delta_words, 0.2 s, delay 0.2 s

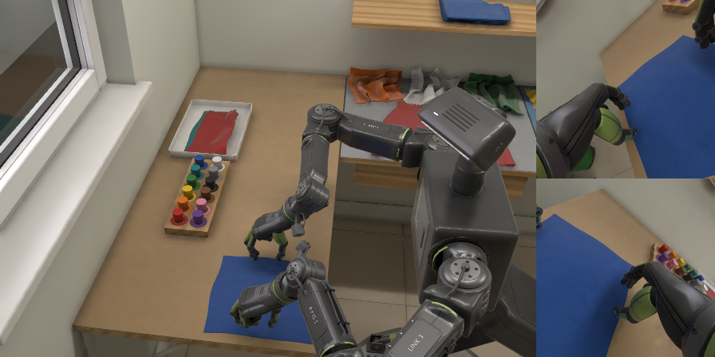R -13 1104 1084, -1 100 -4, -98 0 17, 44, tips 15 18 124, 24 76 126, 6 77 126, -10 40 66, -21 39 60. L -34 1104 878, -1 100 3, 98 1 -18, 44, tips 15 -17 124, 24 -76 125, 6 -77 126, -10 -40 66, -21 -39 60. Base. Camera 1141, -1 62 78, 100 1 0

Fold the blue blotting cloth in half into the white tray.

R down 18 away 1 tipaway 0 close 1t500500500i500500500r500500500l499500499 L right 2 down 18 away 1 tipaway 0t500500500i500500500r500500500l501500500
